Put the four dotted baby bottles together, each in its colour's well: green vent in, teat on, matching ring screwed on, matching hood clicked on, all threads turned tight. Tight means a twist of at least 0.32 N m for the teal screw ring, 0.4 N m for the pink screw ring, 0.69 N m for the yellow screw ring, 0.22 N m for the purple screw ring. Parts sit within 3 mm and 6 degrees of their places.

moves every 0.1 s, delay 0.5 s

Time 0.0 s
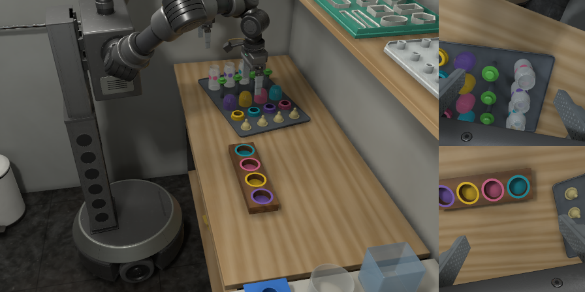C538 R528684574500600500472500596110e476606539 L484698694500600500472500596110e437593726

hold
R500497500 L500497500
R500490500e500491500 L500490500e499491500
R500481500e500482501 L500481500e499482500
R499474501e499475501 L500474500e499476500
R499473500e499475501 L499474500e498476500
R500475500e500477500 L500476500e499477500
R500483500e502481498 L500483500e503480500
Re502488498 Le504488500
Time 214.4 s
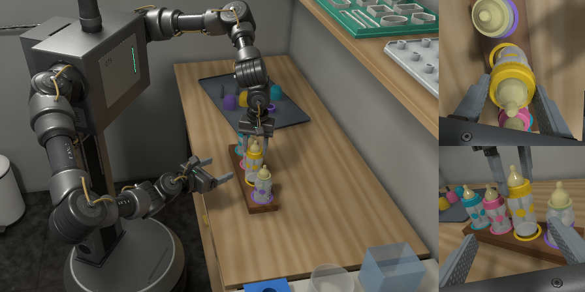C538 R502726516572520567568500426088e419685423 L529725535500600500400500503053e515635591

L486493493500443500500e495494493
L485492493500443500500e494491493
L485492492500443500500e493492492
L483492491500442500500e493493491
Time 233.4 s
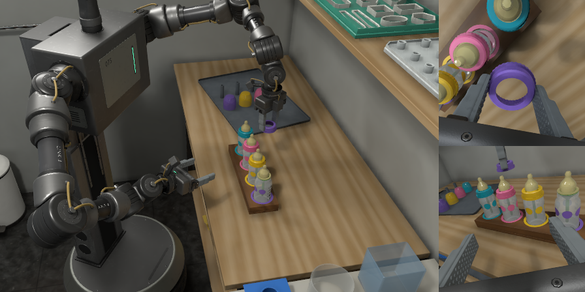C538 R488725514572520567568500427088e409684419 L544721565500600500573500568053e522632618

L491496446499490500500
L493504457500492499500
L495512469500494499500
L498517484500496499500
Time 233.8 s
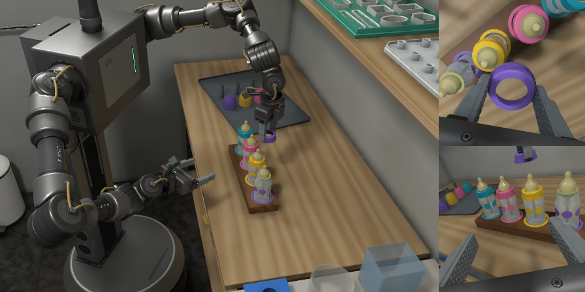C538 R488725514572520566568500427088e409684419 L541715542500600500560500580053e516629596

L499518494
L501512499
hold
hold
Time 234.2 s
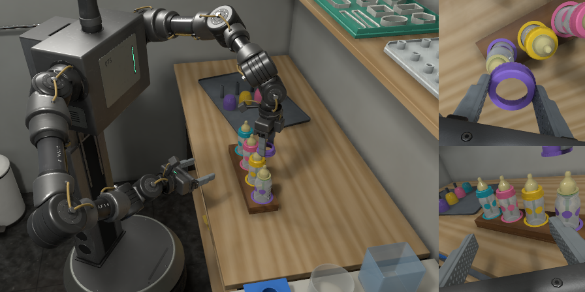C538 R488725514572520566568500426088e409684419 L537713521500600500549500587053e504633572

hold
hold
hold
L501499501
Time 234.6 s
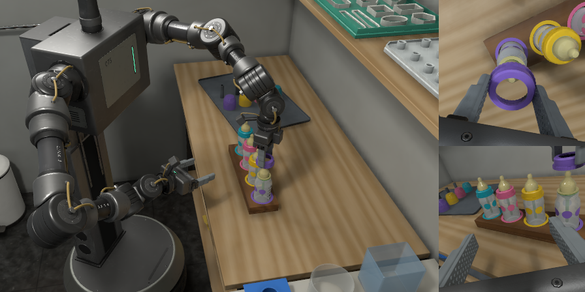C538 R488725514572520567568500427088e409684419 L537719516500600500546500589053e501639566

L500499501
hold
hold
hold
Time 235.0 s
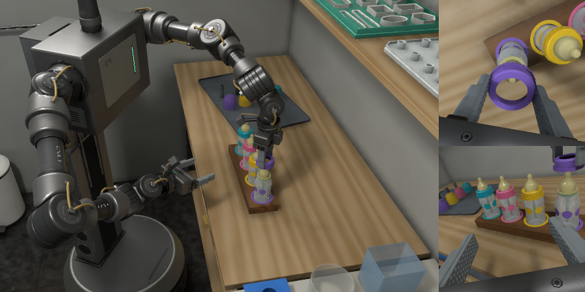C538 R488725514572520567568500427088e409684419 L537719516501600500546500589053e501639566

L500511501
L500522501
L500527501
L500525500
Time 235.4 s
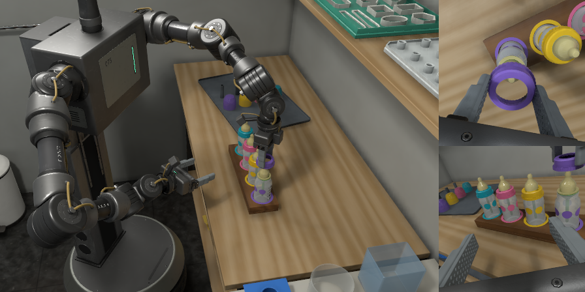C538 R488725514572520567568500427088e409684419 L537719516500600500546500589053e501639567

L500521500
L499518500
L500515500
L500513500
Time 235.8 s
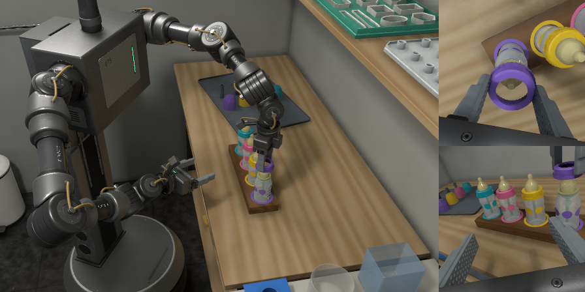C538 R488725514572520567568500427088e409684419 L537725517500600500546500589053e502642567

L500508500
hold
hold
hold
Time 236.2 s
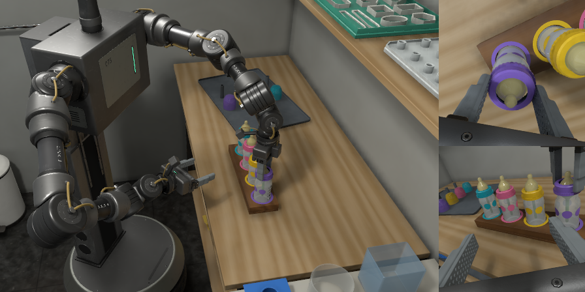C538 R488725514572520567568500427088e409684419 L537733516500600500546500589053e502648566

R509500496500502500500 L500505500500523501500
R518500491500503500500 L500505501500545500500e502491504
R530500485500504500500 L500505501500558500500e502491504
R537501481500505500500 L501505501500560500500e501496503
R538502480500506500500 L501505500501561500500e500501499
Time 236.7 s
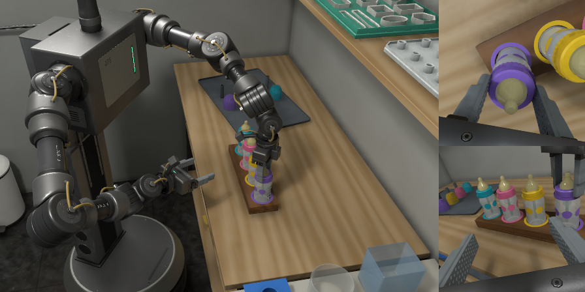C538 R488725514572520566568500427088e409684419 L537735516501600500546500589053e502650566

R533500480500506500500 L501505500501561500500e499501498
R524500485 L500505500500561500500e500503500
R517500489499503500500 L501505501500561500500e500504500
R509500495 L501505501500560500500e500504500
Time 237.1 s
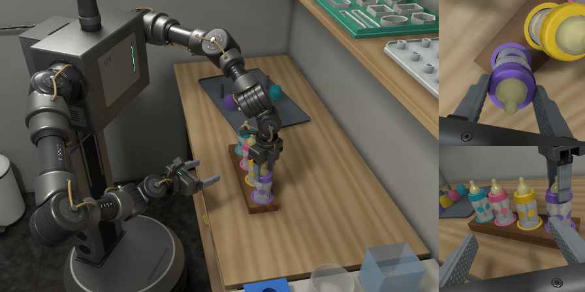C538 R494725512574520564565500424088e411684420 L537735517501600500581500558053e502647567

R504500498 L501505500500560500500e501502500
L500505500500560500500e500502500
L500505500500561499500e500502500
L501505500500560500500e500503499
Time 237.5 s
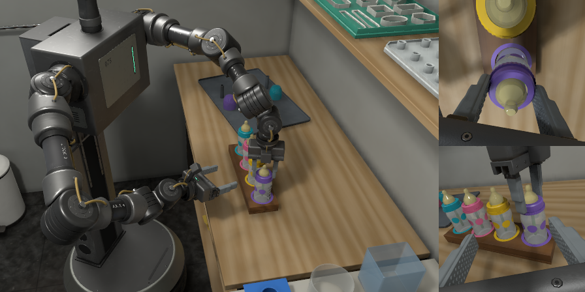C538 R507725505578520559560500420088e416683421 L537735516500600500598500480053e502646567

L501505500500560500500e499501500
L500505500500560500500e500503500
L500505500500560500500e500502500
L500505500500561500500e500504500
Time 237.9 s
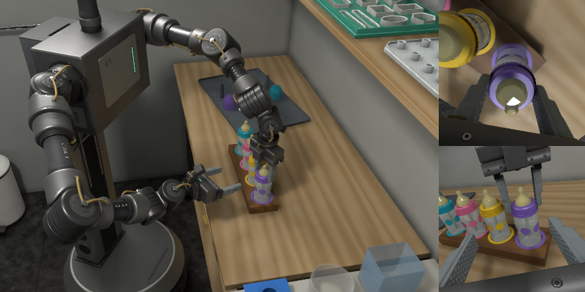C538 R509726504579520558559499419088e417683421 L537735517500600500552500414053e502647567

L500505500500560500500e501502500
L500505500500560500500e501502500
L500505500500560500500e501503500
L500505500500561500500e501502501
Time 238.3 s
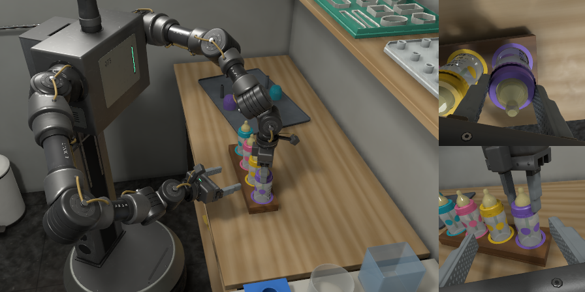C538 R509726504579520558559499419088e417683422 L537735516500600500473500404053e502647566

L500505500500561500500e501502501
L500505500500561500500e502501501
L500505500500560500500e502502501
L500505500500561500500e501498501
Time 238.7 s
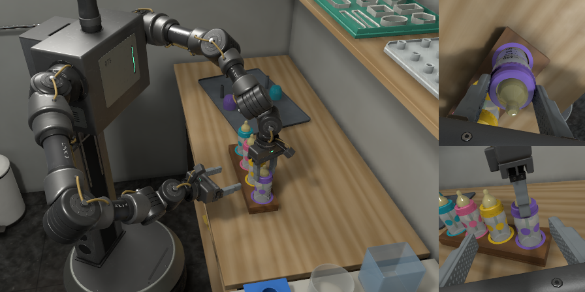C538 R509726504579520558559499419088e417683422 L537735516500600500407500462053e502647566

L500505500500557500500e500493501
L500505500500538500500e501496501
L500505500500516500500e500501500
Le500501500
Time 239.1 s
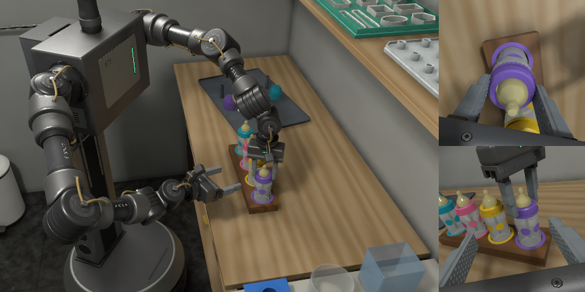C538 R509725503579520558559499419088e417683421 L537735516500600500409500542053e502646566

hold
hold
hold
hold
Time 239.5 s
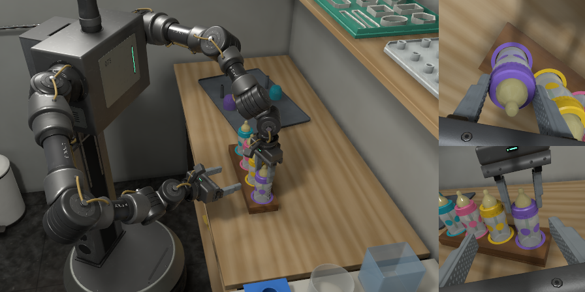C538 R509725504579520558559499419088e417683422 L537735516501600500452500588053e502644566

hold
R502501499
hold
hold
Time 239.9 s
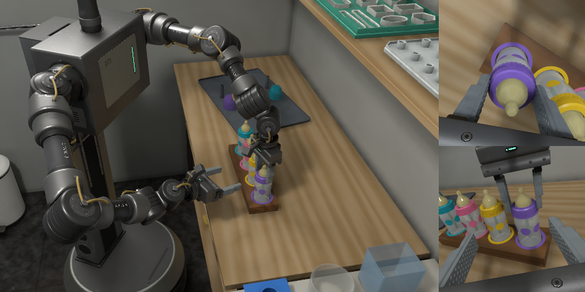C538 R509725503579520558559499419088e417683422 L537735516500600500453500588053e501644566

hold
L500496500500489500500
L500488500500475500500
L501481500500458500500
L500478501500447500500
L498480501500442500500
L496483500500441500500
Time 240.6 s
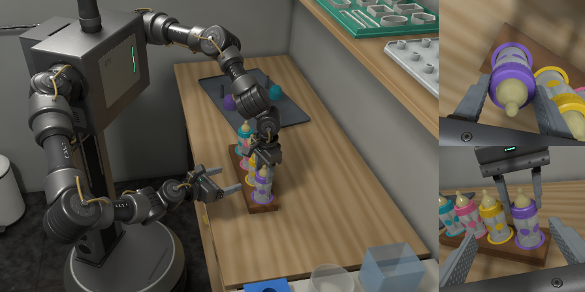C538 R509726503579520558559499419088e417683422 L537735516500600500453500588053e501644566

L493486498500440500500e500498500
L491488497500439500500e501493502
L488489497500439500500e501487504
L486491497500439500500e500488503
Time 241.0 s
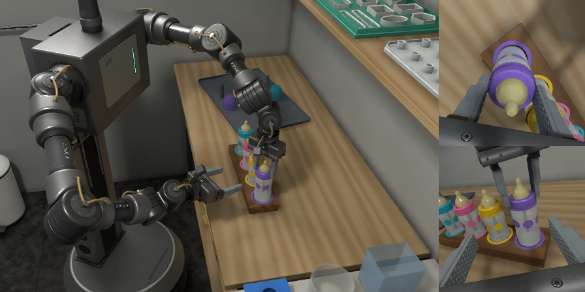C538 R510726503579520558559500419088e417683422 L537730516500600500416500554053e502643567

L486492497500439500500e500489503
L486492497500439500500e500492502
L486492497500439501500e500492502
L485493497500439501500e499492501
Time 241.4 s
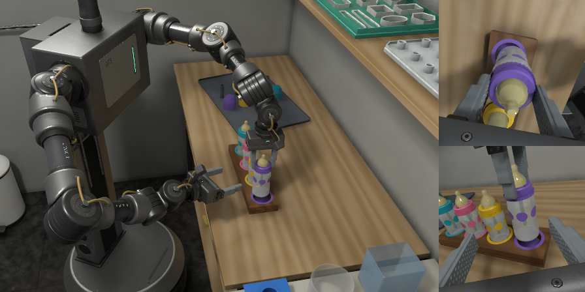C538 R510726503579520558559500419088e417683422 L534723515500600500406500465053e502640568

L484492496500439500500e498490501
L482492496500443500500e497489500
L482491496500458500500e497490500
L484493496500476500500e497492500
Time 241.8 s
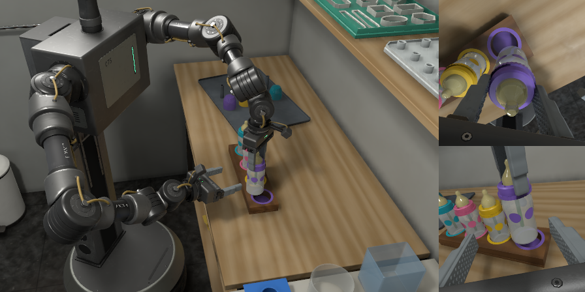C538 R510726503579520558559500419088e417683422 L529720514501600500453500412053e502637568

L490495498500490500500e498495499
Le499497500
hold
hold
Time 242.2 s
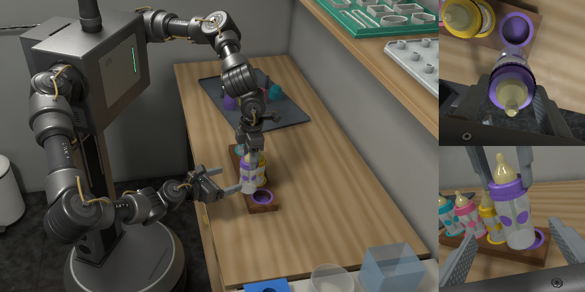C538 R510726503579520558559500419088e417683422 L523717512500600500533500406053e501633569

hold
R508502507 L500500500500478500500e500501500
R518504514500500500484 L500500500500455500500e500502499
R527507521 L500500500500443500500e500500500
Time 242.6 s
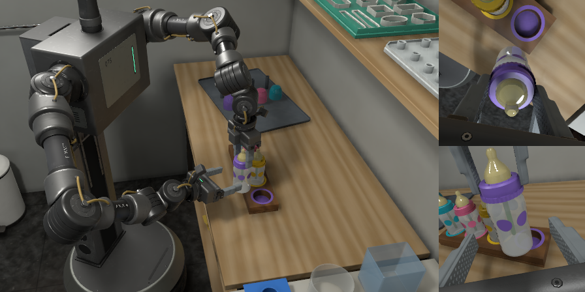C538 R510726503579520558559500419088e417683422 L519715511500600500553500415053e500631569

R531507523 L500500501500443500500e500499500
R526506520 L500500501500442500500e500499501
R518504514 L499500500500445500500e500500501
R508502506 L499499500500464500500
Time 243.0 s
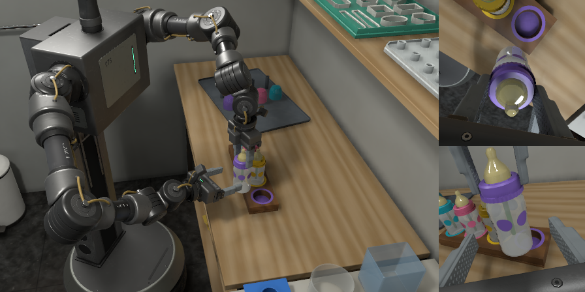C538 R510726504579520558559499419088e418683422 L519715511500600500560500420053e500631569

hold
R500500500
R500500500500500500460
R500500500500500500460
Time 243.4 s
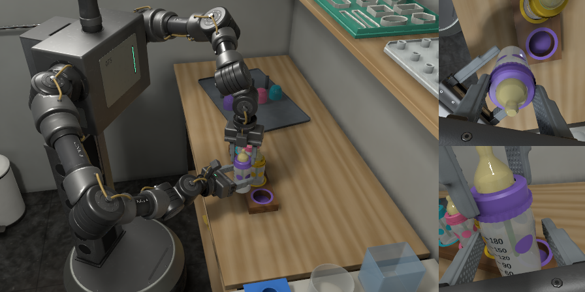C538 R521729513579520558559500419072e430687429 L519715511500600500599500487053e500631569

R500500500500500500460
R500500500500500500460
R500500501500500500490
R500500501500500500490
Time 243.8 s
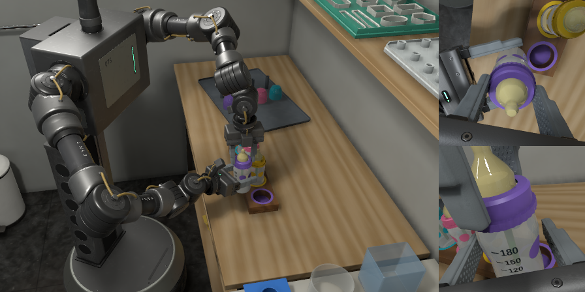C538 R523729514579520558559500419072e432688431 L519715511500600500598500518053e500631568

R500500501500500500490 L500500500500503500500
L500500500500520500500
L500500500499540500500
R499499500 L500499500499553500500
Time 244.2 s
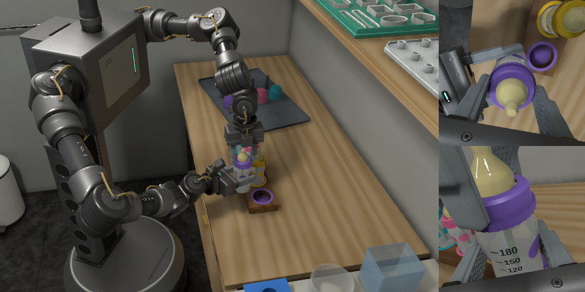C538 R523729514579520558559500419055e432688431 L519715511500600500598500518053e500631568

L500499500500555500500
L500500500500555500500
L500500500500555500500
L500500500500555500500e497495499
L501500500500555499500e499500499
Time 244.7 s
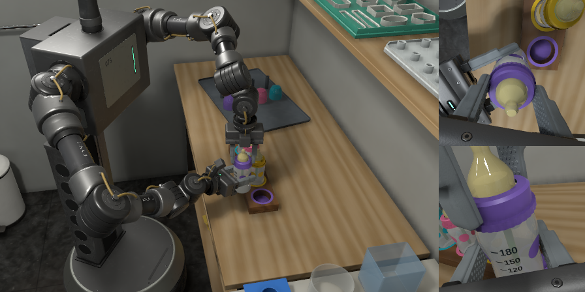C538 R523729514579520557559500419055e432688431 L519715511500600500599500483053e500629569

L500500499499555500500e501502500
L501500499499555500500e500499500
L500500499499555500500e500499500
L500500500499555499500e501500500
